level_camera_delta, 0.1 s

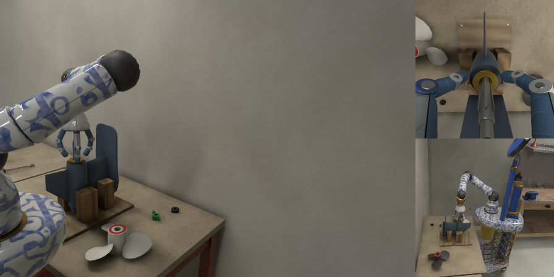R -412 393 986, 0 100 0, -44 0 90, 58, tips 0 -37 147, 32 19 146, -31 18 146. Base. Camera 635, 3 29 96, 100 -9 0

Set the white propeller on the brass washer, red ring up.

R499478500500500500512t500494500i505503500m495503500 B500500500
